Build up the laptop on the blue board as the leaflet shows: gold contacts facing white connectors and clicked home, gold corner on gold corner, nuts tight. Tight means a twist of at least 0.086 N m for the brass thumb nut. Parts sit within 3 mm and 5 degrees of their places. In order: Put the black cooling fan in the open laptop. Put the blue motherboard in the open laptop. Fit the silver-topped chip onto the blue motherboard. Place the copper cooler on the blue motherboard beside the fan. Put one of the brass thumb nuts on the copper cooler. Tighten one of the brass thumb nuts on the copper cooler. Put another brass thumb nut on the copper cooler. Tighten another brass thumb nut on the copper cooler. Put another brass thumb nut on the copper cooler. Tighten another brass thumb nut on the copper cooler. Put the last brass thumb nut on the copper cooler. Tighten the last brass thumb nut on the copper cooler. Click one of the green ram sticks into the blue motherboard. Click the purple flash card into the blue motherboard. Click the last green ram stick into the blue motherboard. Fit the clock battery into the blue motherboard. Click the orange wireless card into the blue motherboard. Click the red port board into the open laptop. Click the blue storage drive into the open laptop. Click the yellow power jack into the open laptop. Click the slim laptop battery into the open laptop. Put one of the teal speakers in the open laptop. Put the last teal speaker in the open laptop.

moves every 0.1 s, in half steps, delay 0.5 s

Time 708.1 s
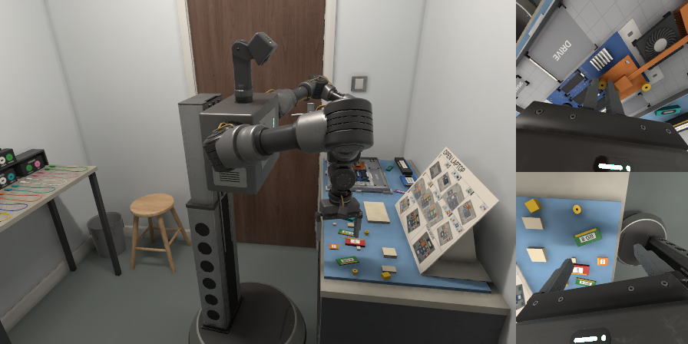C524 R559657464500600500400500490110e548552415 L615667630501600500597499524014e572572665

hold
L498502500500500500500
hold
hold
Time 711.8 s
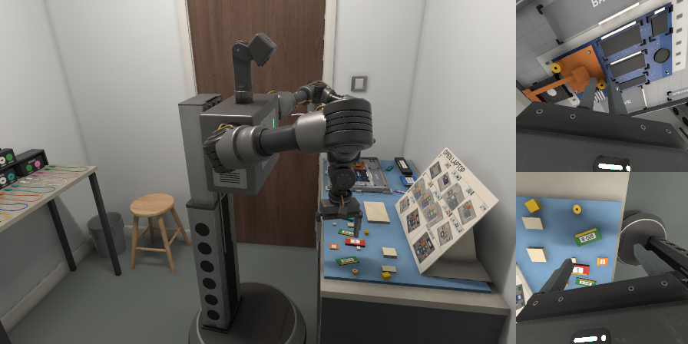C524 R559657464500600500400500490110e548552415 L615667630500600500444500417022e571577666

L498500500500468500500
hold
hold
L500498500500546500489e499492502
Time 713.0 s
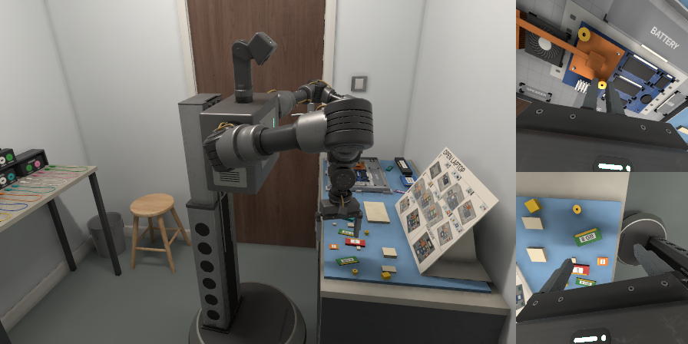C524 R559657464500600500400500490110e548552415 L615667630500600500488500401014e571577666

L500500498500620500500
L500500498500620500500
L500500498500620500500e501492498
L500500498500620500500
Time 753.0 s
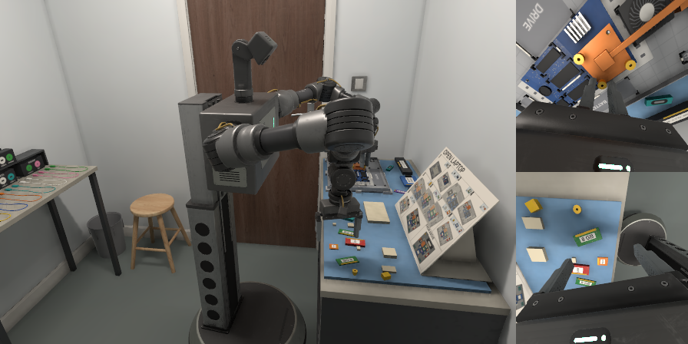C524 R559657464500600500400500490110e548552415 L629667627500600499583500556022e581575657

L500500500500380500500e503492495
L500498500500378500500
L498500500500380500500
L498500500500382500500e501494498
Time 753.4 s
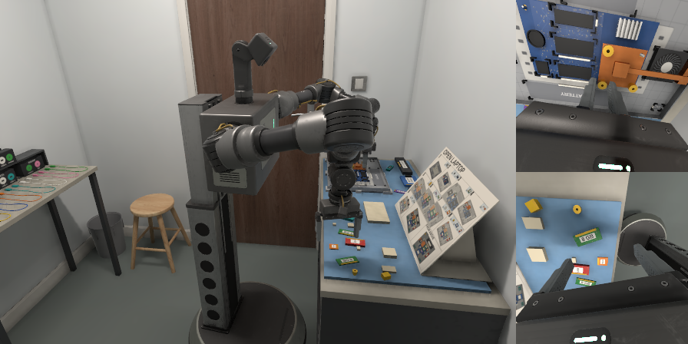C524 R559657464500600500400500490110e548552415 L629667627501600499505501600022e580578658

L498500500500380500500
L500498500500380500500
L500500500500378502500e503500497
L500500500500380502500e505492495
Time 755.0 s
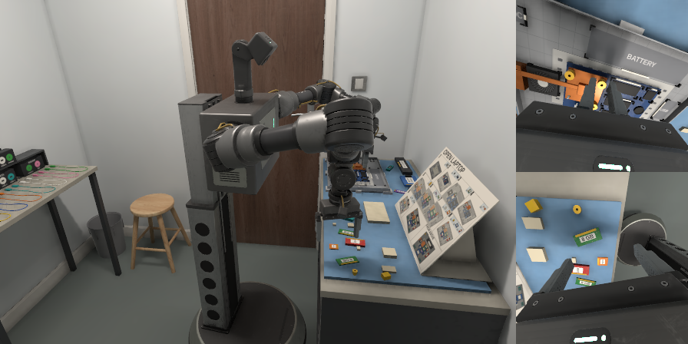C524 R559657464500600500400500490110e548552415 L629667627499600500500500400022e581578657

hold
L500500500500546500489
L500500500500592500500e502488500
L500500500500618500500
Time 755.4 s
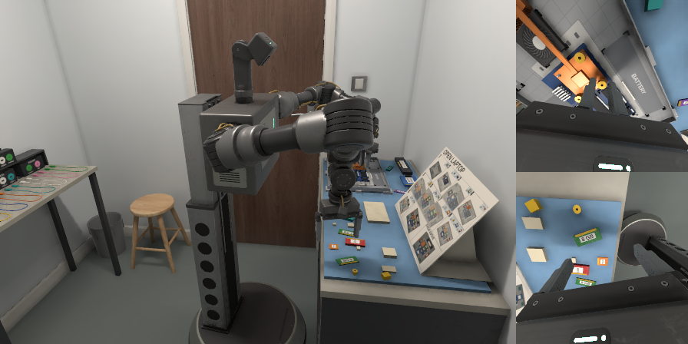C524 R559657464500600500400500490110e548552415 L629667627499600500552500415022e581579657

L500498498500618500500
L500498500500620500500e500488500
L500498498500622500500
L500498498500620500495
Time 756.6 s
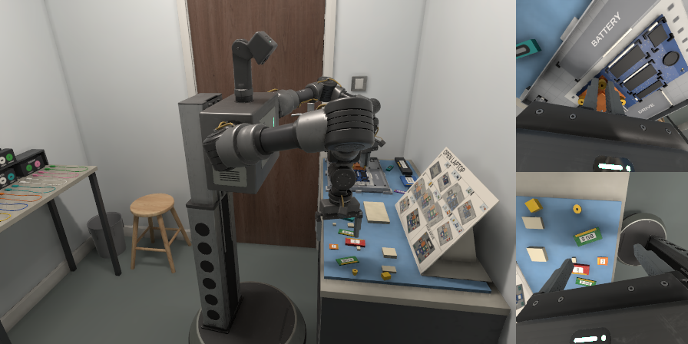C524 R559657464500600500400500490110e548551415 L629667627500600501402500481014e581574656

L500498498500540500500
L500498498500540500500
L500498498500544500500
L500498498500568500500
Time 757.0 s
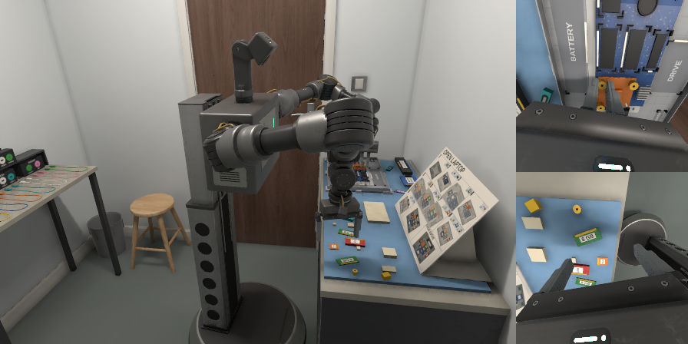C524 R559657464500600500400500490110e548552415 L629667627501600501410500543014e581572656

L500498498500598500500
L500498498500616500500e499508502
L500498498500620500500
L498498499500620500500
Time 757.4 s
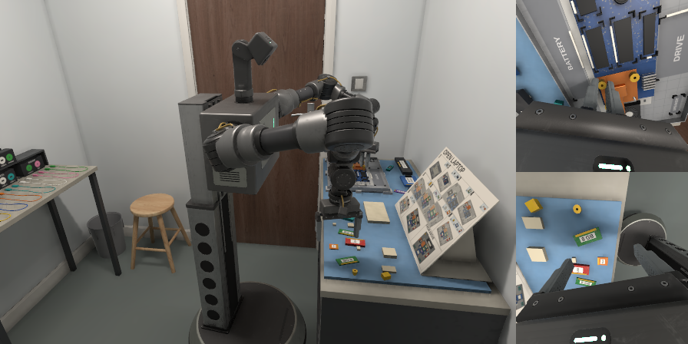C524 R559657464500600500400500490110e548552415 L629667627501600501423500563014e581572656

L498498499500618500500
L498498499500618500500e499504502
L498498499500620500500
L498498499500620500500
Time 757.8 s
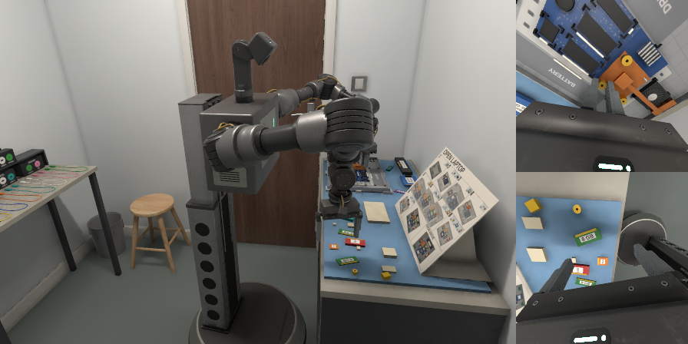C524 R559657464500600500400500490110e548552415 L629667627501600500478500598014e581571656

L498498499500620500500e500502500
L498498499500620500500
L498498499500620500500
L498498499500620500500
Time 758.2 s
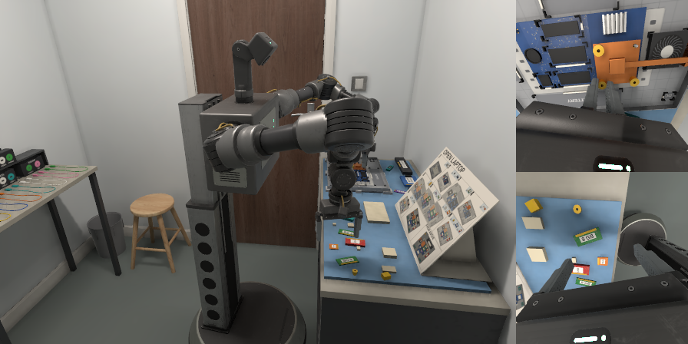C524 R559657464500600500400500490110e548552415 L629667627501600499556500583014e581572656

L500498498500612500500
L500498498500574500500
L500498500500532500500
hold
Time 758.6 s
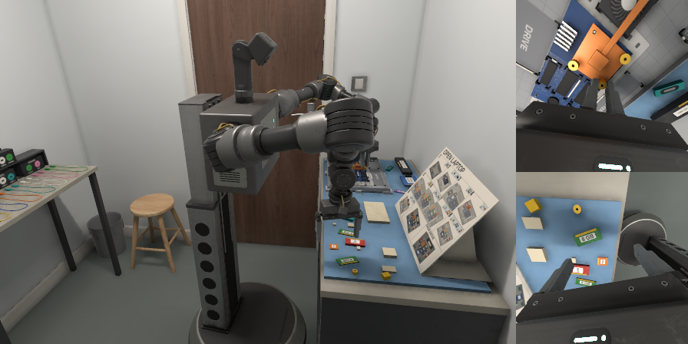C524 R559657464500600500400500490110e548552415 L629667627500600499600500505014e581572656

hold
hold
hold
hold
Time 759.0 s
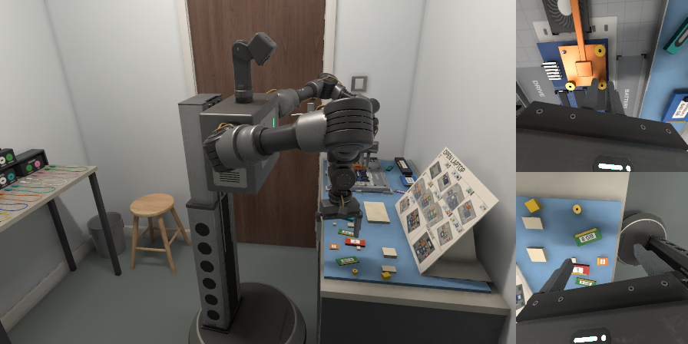C524 R559657464500600500400500490110e548552415 L629667627500600499588500453014e581570655

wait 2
L500496498500454500510
L500496498500410500507e499502502
L500496498500384500500
L498500500500382500500
L499502502500380500500
L500500502500380500500
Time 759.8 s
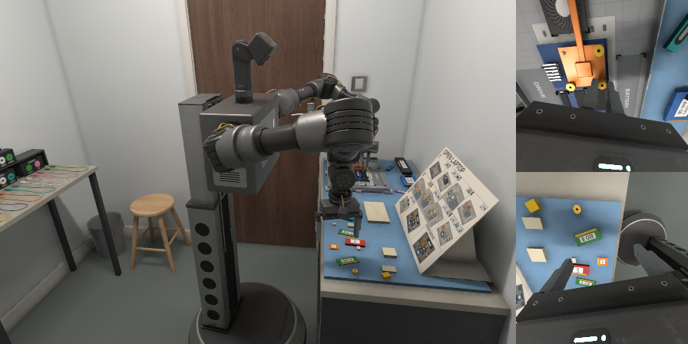C524 R559657464500600500400500490110e548552415 L629667627500600499589500455014e581570655

L500500500500380500500
L500500500500380500500e499506502
L500500500500382500500
L500498500500380500500
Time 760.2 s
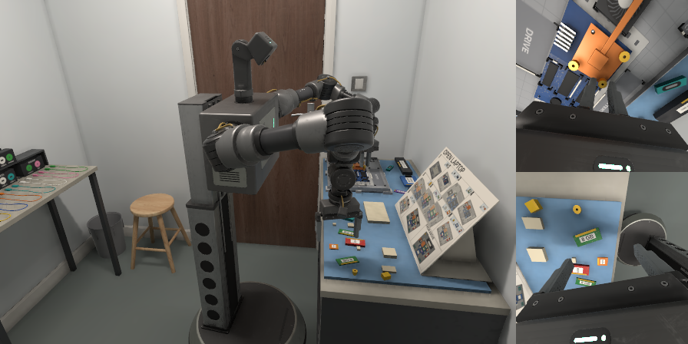C524 R559657464500600500400500490110e548552415 L629667627500600499592500540021e581573657

L500500500500380500500
L500500500500380500500
L500500500500380500500
L498500500500382500500e501496498
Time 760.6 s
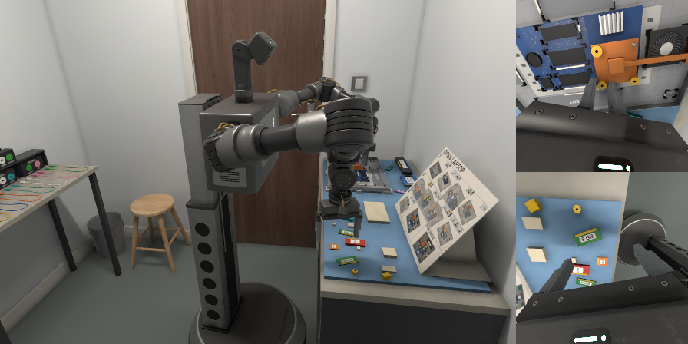C524 R559657464500600500400500490110e548552415 L629667627501600500533500594021e580575657

L498500500500382500500
L500498500500380500500e503494495
L500500500500380500500
L500498500500382500500e501492498
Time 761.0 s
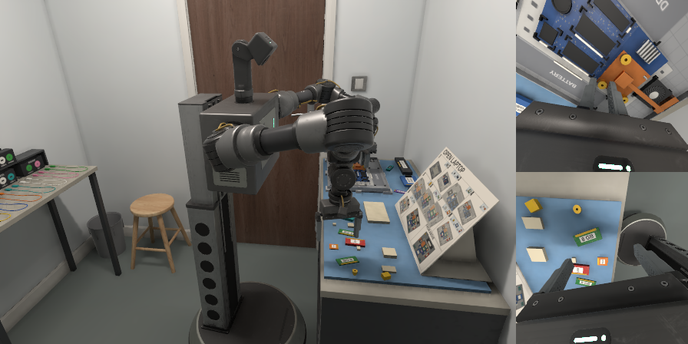C524 R559657464500600500400500490110e548552415 L629667627501600500453500588021e580578658

L500500500500380500500
L500500500500382500500
L500500498500380500500e502498500
L500500500500380500500
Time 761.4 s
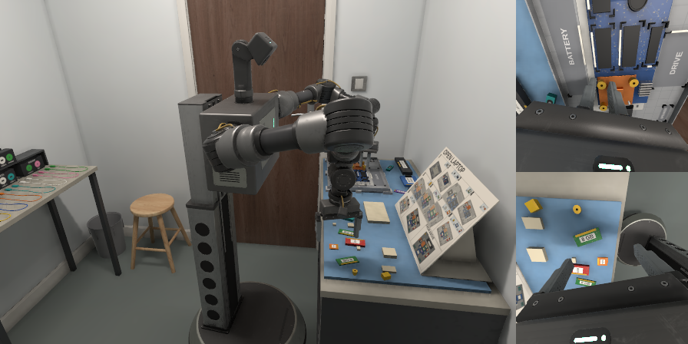C524 R559657464500600500400500490110e548552415 L629667627501600501407500536021e580577657

L500500500500380500500e501496498
L498502500500382500500
L500496498500382500500e499494502
L498498499500380500500
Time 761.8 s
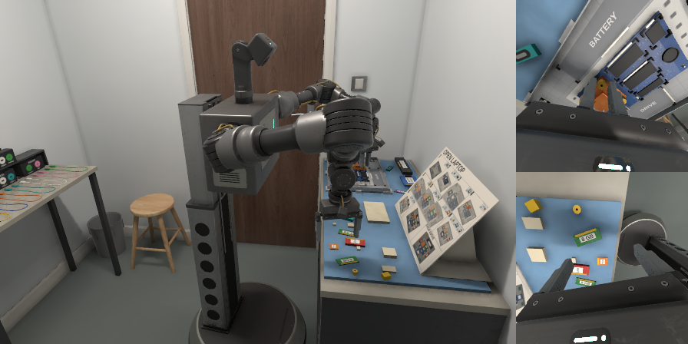C524 R559657464500600500400500490110e548552415 L629667627500600501415500448021e581577657

L500500500500380500500
L498502500500388500500e497508505
L500500500500426500500
L500500500500468500500
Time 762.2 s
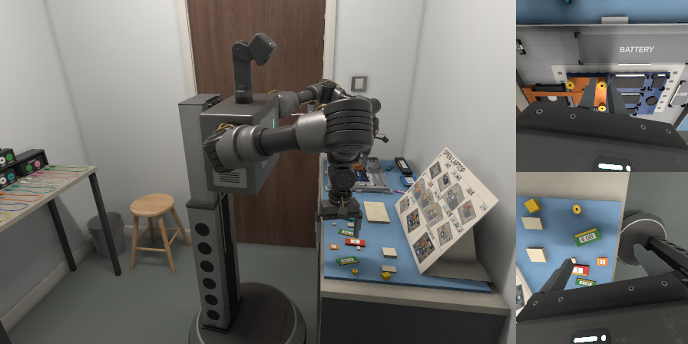C524 R559657464500600500400500490110e548552415 L629667627499600501470501405021e581577657

hold
hold
hold
hold
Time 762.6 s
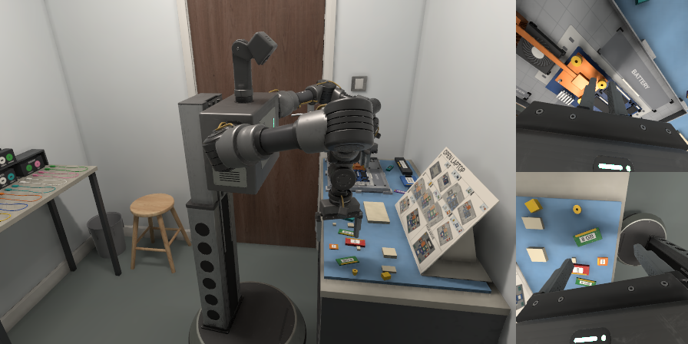C524 R559657464500600500400500490110e548551415 L629667627499600500549501413021e581577657

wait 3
L500500500500546500490
L500500500500590500500
L500500500500616500500e501488498
L498500500500614500495
L498500500500590500500
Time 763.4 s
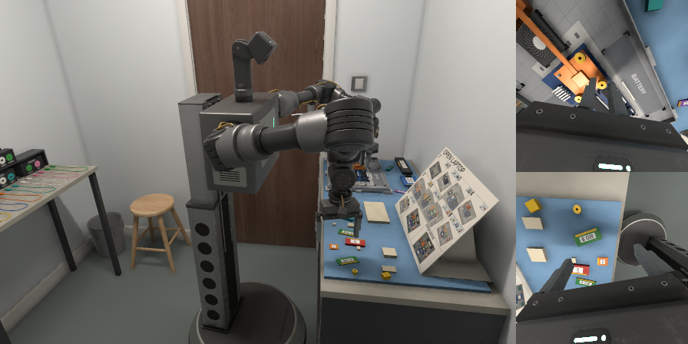C524 R559657464500600500400500490110e548551415 L629667627499600500551501414021e581578657

L498500500500562500495
L498500500500544500500
L500500500500540500500
L500500500500540500500e503490495
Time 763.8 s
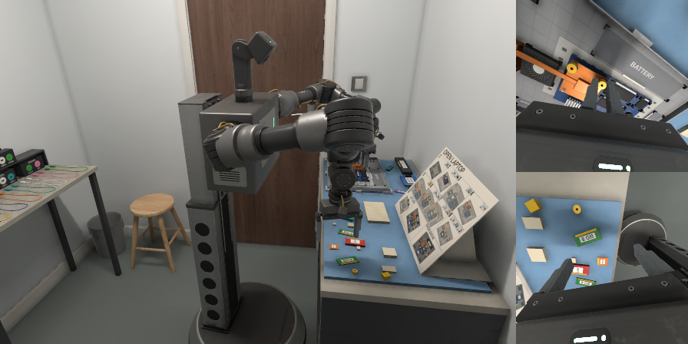C524 R559657464500600500400500490110e548551415 L629667627499600500505500400015e581577657

L500500500500544500500
L500500500500568500500
L500500500500598500500
L500500500500616500500
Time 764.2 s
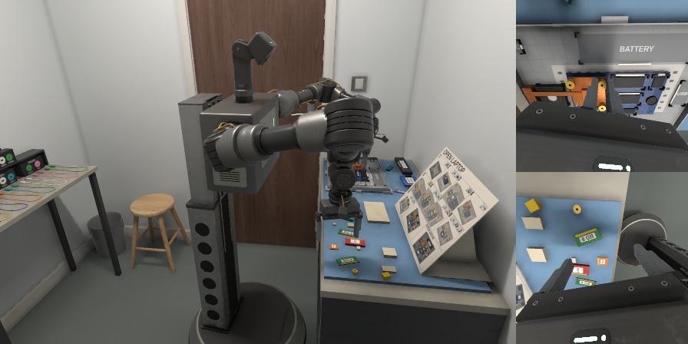C524 R559657464500600500400500490110e548552415 L629667627500600501457500410015e581576657

L500500500500618500500e501484496
L500500500500618502500
L500500498500618500500e501496498
L500500498500620500500
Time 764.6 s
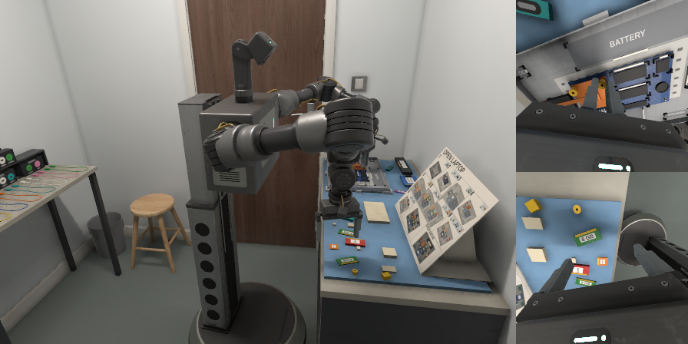C524 R559657464500600500400500490110e548552415 L629667627500600501429500429015e581574656

L500500498500620500500
L498500499500620500500e500502500
L498500499500620500500
L498500499500620500500
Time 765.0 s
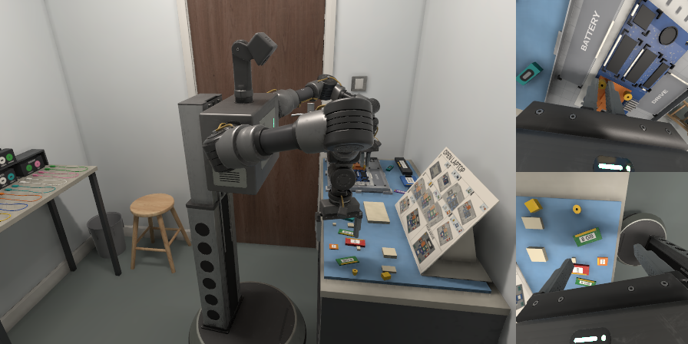C524 R559657464500600500400500490110e548552415 L629667627500600501401500512015e581572656

L498500499500618500500e500502500
L498500499500620500500
L498500499500620500500
L498500499500620500500e500504500
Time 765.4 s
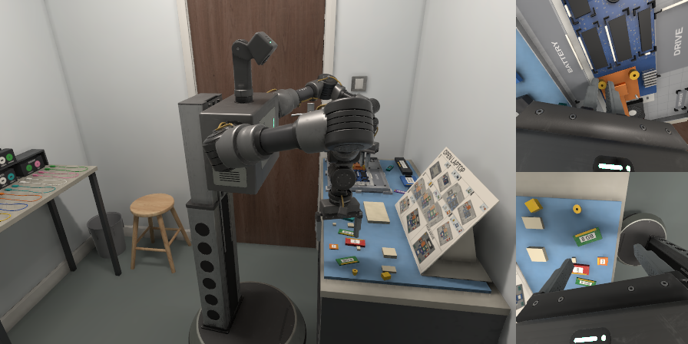C524 R559657464500600500400500490110e548552415 L629667627501600500441500581015e581572656

L498500499500618500500
L498500499500618500500
L498500499500620500500e500502500
L498500499500620502500
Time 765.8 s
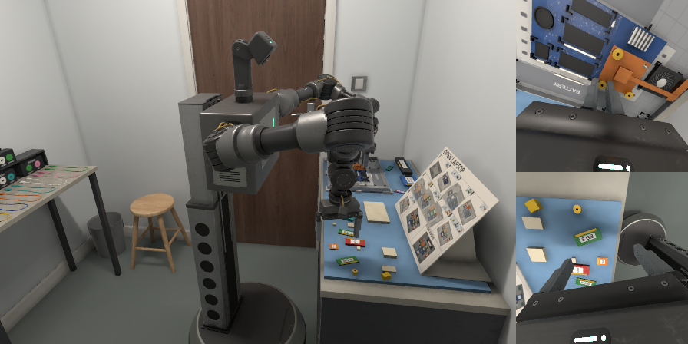C524 R559657464500600500400500490110e548552415 L629667627501600500509500600015e581572656

L498500499500620502500
L498500500500620500500
L498500500500614500500
L498500500500574500500
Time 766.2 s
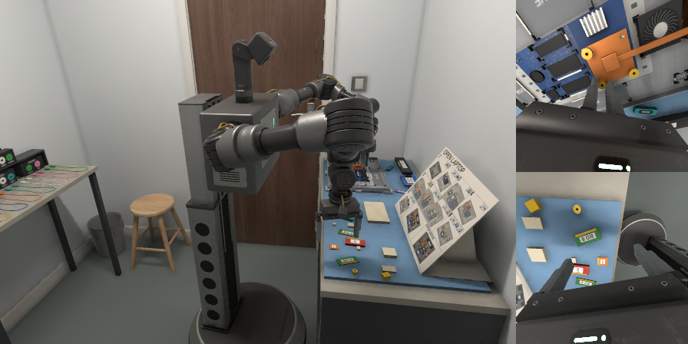C524 R559657464500600500400500490110e548552415 L629667627501600499579500562014e581571656

hold
hold
hold
L500500498500454500510
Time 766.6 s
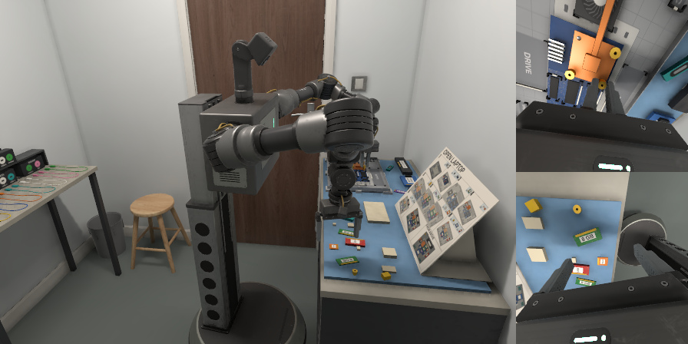C524 R559657464500600500400500490110e548552415 L629667627500600499597500474014e581570655

L500500498500408500507
L500500500498382500500
L500500500500382500500
L500500500500382500500
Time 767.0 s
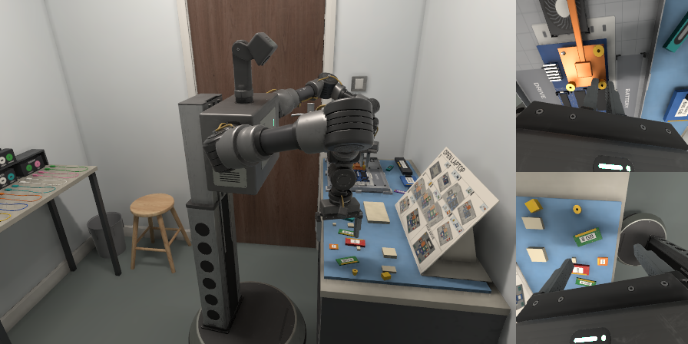C524 R559657464500600500400500490110e548552415 L629667627500600499588500453014e581570655

L500500500500380500500
L500498500500380500500e497508505
L500498500500380500500
L500498500500382500500
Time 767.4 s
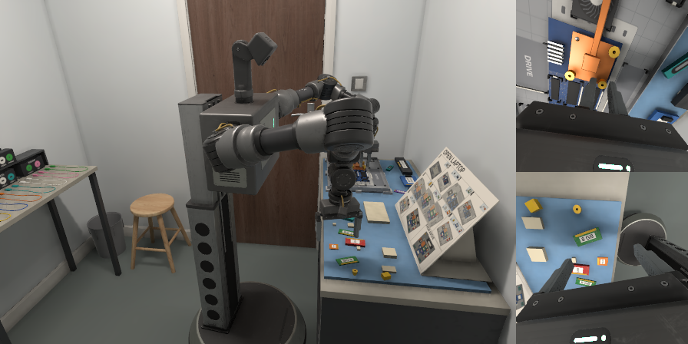C524 R559657464500600500400500490110e548552415 L629667627500600499599500510021e581573656

L500500500500380500500
L500500500500380500500e500506500
L500500500500380500500
L500500500500382500500e501498498
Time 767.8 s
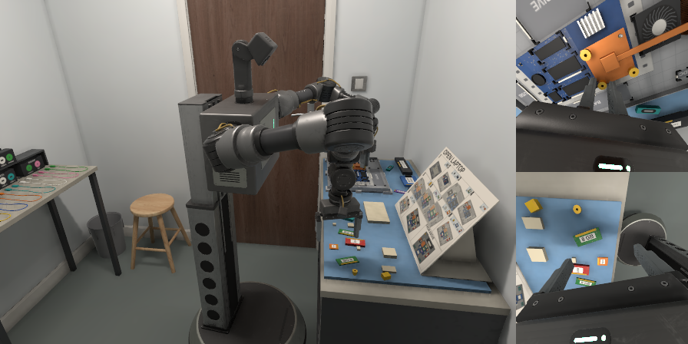C524 R559657464500600500400500490110e548552415 L629667627500600499561500580021e580575657

L500500500500380500500
L500500500500380500500e503498495
L498500500500380500500
L500500500500380500500e503492495
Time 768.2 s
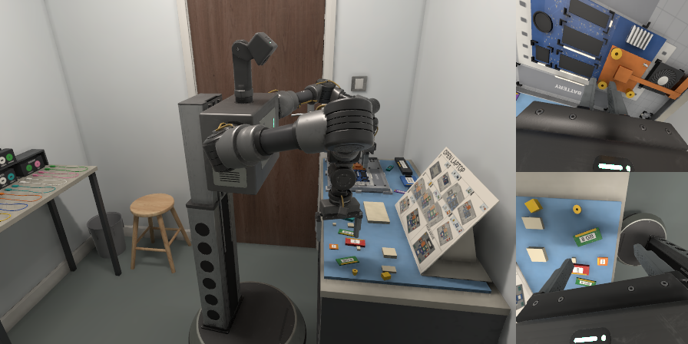C524 R559657464500600500400500490110e548552415 L629667627501600500493500600021e580577658

L498500500500382500500
L500498500500382500500
L500498500500380500500e503500495
L500500500500380500500
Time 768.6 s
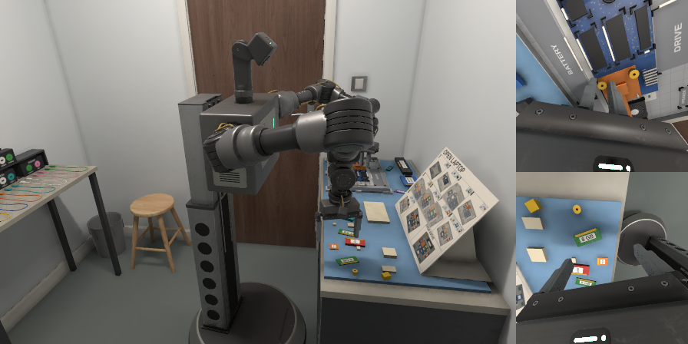C524 R559657464500600500400500490110e548552415 L629667627501600500422500563021e580577657

L500500500500382500500e501496498
L498500499500380500500
L500498500500380500500e501494498
L500500500500380500500
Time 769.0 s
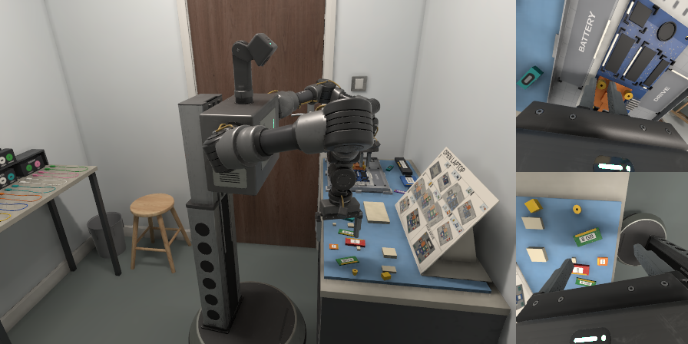C524 R559657464500600500400500490110e548552415 L629667627500600501401500487021e580577657

L500500500500382500500
L498500499498382500500e497508505
L500500500500388500500
L500500500500426500500
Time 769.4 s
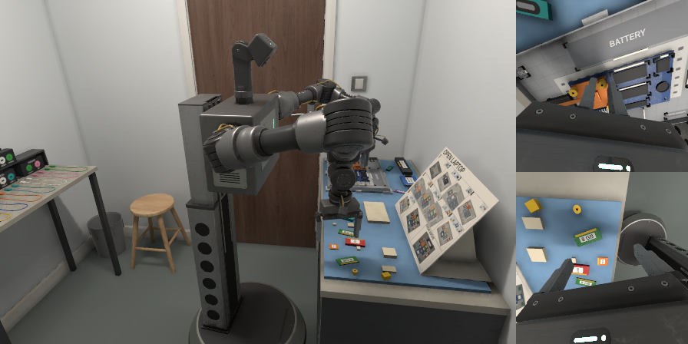C524 R559657464500600500400500490110e547552415 L629667627500600501451500413021e581577657

L498502500500468500500
hold
hold
L500498500500546500490
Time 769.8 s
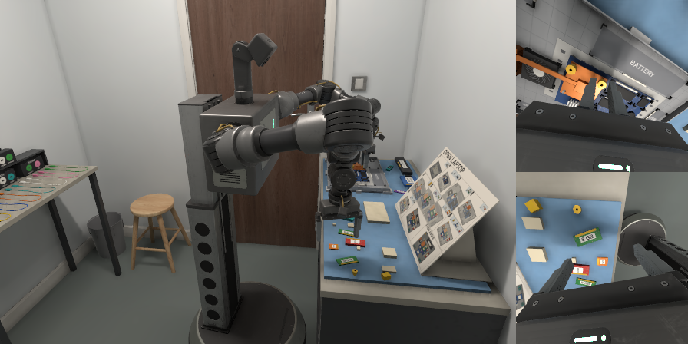C524 R559657464500600500400500490110e548552415 L629667627499600500520500402021e581578657

L500500500500592500500
L500500498500618500500e503486495
L500500500500618500500
L500500500500620500500
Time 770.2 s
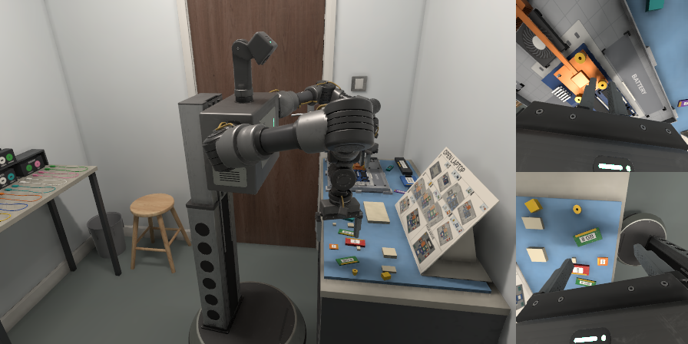C524 R559657464500600500400500490110e548552415 L629667627499600500551500414021e580578657

L500500500500614500495
L500500500500590500500e503488495
L500500498500562500500
L500500498500544500500
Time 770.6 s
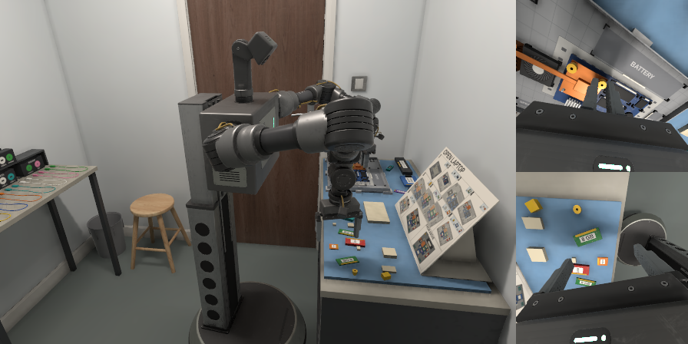C524 R559657464500600500400500490110e548552415 L629667627499600500494500400015e581576657

L500500498500540500500
L500500498500538500500
L500500498500544500500
L500500498500570500500
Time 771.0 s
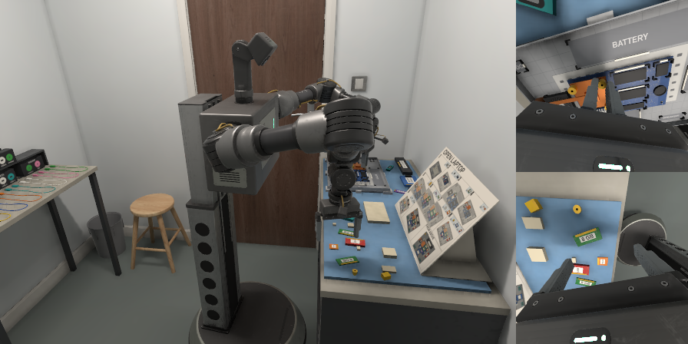C524 R559657464500600500400500490110e548552415 L629667627500600500435500424015e581575657

L500500498500598500500e503488495
L500500498500614500500
L500500498500618500500
L500500498500620500500
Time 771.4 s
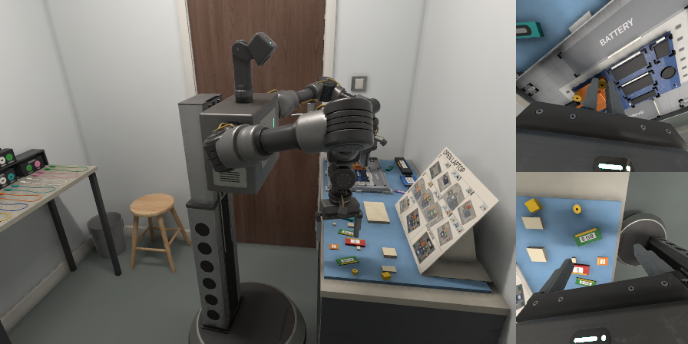C524 R559657464500600500400500490110e548552415 L629667627500600501416500446015e581574656

L500500498500620500500
L498500499500620500500
L498500499500618500500e499504502
L498500499500618500500
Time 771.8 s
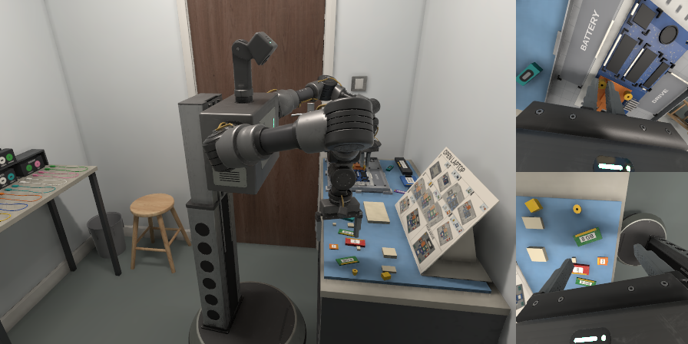C524 R559657464500600500400500490110e548552415 L629667628500600501401500513015e581572656

L498500499500618500500
L498500499500620500500e500504500
L498500499500620500500
L498500499500620502500
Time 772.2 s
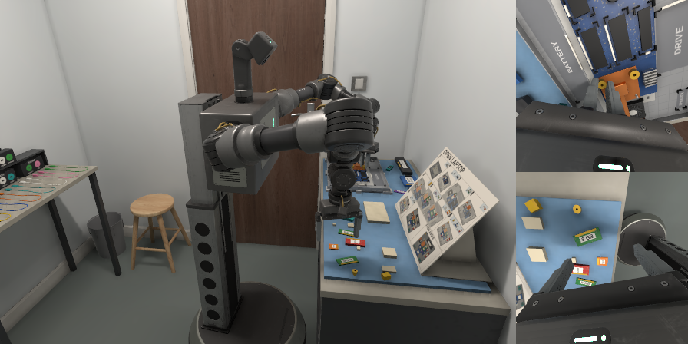C524 R559657464500600500400500490110e548551415 L629667627501600501441500581015e581571656

L498500499500620502500e499504502
L498500499500620502500
L498500500500618500500
L498500500500618500500
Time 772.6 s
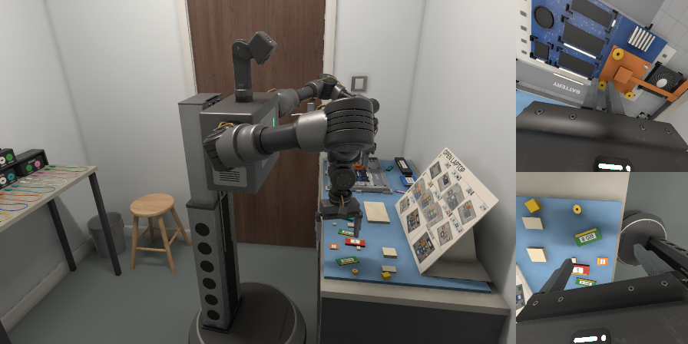C524 R559657464500600500400500490110e548552415 L629667627501600500509500600015e581571656

L498500500500620500500e499504502
L498500500500620500500
L498500500500612500500
L498500500500576500500
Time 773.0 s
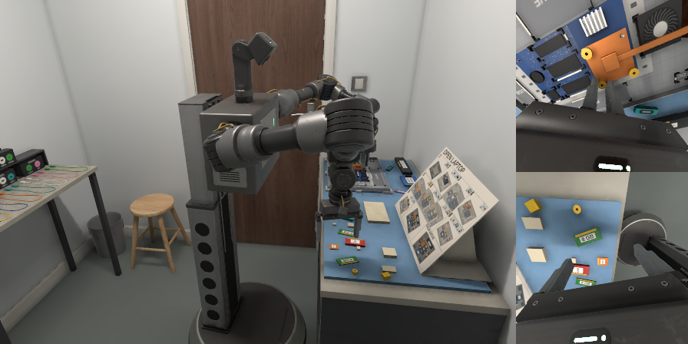C524 R559657464500600500400500490110e548552415 L629667627500600500585500553015e581572656

hold
hold
hold
L500500500500454500510
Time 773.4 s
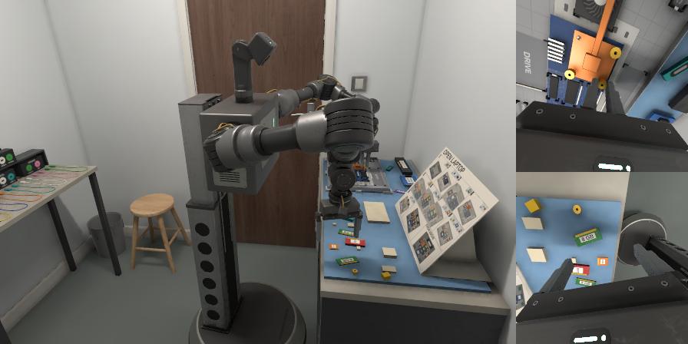C524 R559657464500600500400500490110e548552415 L629667627500600499597500475015e581572656

L500500500500410500507
L500500500500384500500
L500500500500382500500
L500500500500380500500e499506502
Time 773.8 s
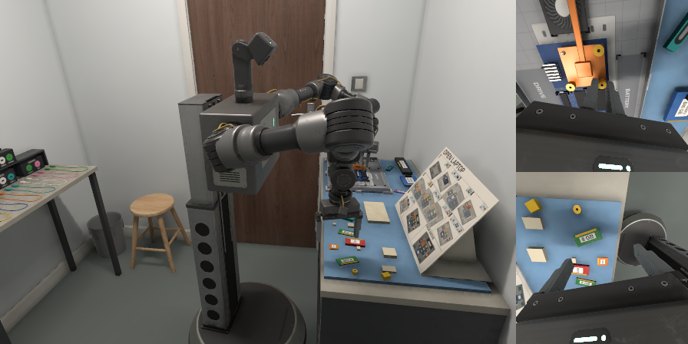C524 R559657464500600500400500490110e548552415 L629667627500600499588500453015e581571656

L500498500500380500500
L500498500500380500500
L500500500500382500500
L500500500500382500500
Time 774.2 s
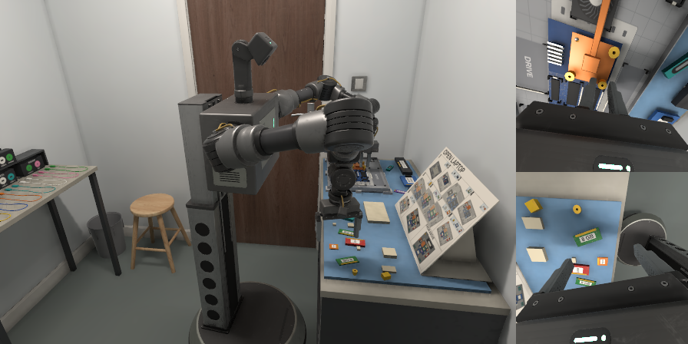C524 R559657464500600500400500490110e548552415 L629667627500600499600500510022e581574657

L500500500500380500500
L500500500500380500500
L500500500500382500500e500504500
L500500500500382500500e503490495
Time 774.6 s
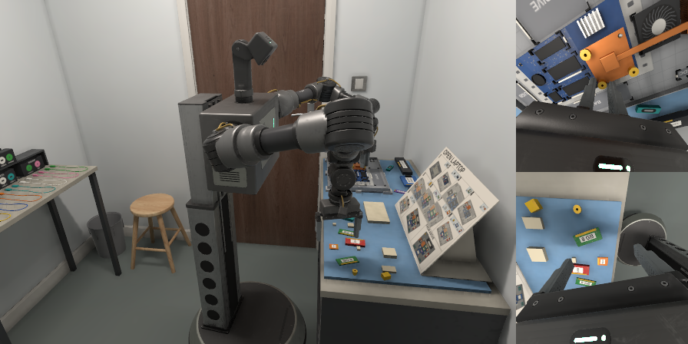C524 R559657464500600500400500490110e548552415 L629667627500600500568500573022e580575657

L500498500500382500500
L500498500500380500500
L498500500500380500500e500496500
L498500500500382500500
